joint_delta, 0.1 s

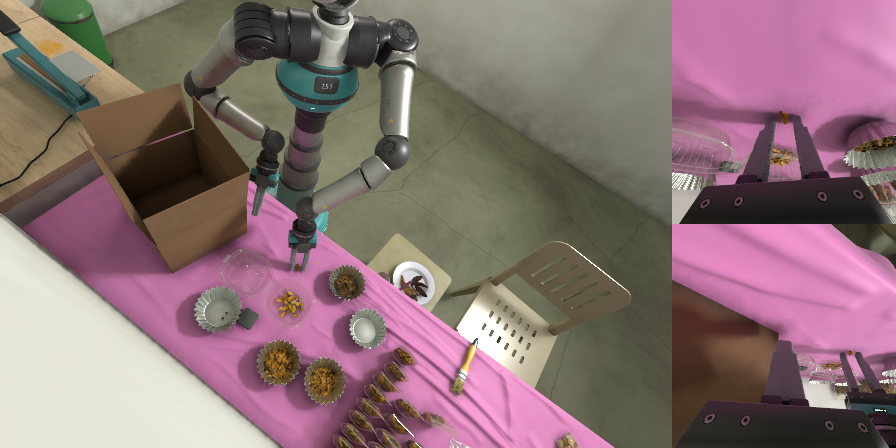R joints -25 35 -38 129 -30 -77 77, 250 -190 56, 59 -25 -77, 39 92 0, 0. L joints 71 -3 -126 70 52 -50 94, 432 -72 14, 38 -5 -92, 11 99 0, 25. Torso joints 302. Camera 799 -243 1013, -44 28 -86, 18 96 22

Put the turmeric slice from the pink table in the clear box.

R500500500499501500500503 L498499501495504502495498
